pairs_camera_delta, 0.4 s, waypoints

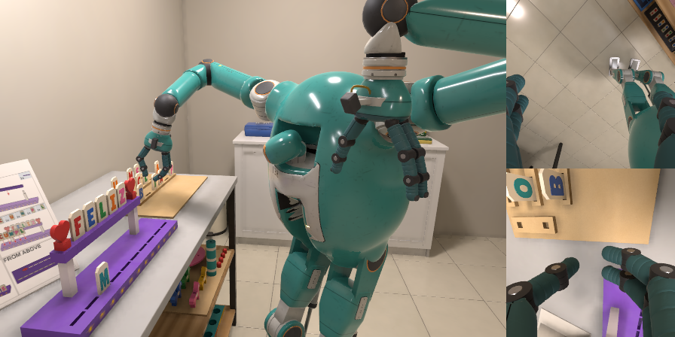R -334 19 1178, -28 91 30, 95 30 -3, 22, tips 0 -20 146, 12 19 146, -12 19 147. L 187 11 556, 0 96 27, -57 -23 79, 126, tips 0 75 145, 12 -74 147, -12 -74 147. Base. Camera 488, 0 -96 -27

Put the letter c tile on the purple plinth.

R: position x=-77 y=-41 z=+142 rotation rx=+0.1 ry=+0.9 rz=-1.4 grip=-1 thumb thumb_x=+0 thumb_y=+0 thumb_z=+0 index index_x=+0 index_y=+0 index_z=+0 middle middle_x=+0 middle_y=+0 middle_z=+0 | L: position x=+0 y=+0 z=+0 rotation rx=+0.0 ry=+0.0 rz=+0.0 | base forward=+0 left=+0 turn_left=+0.0
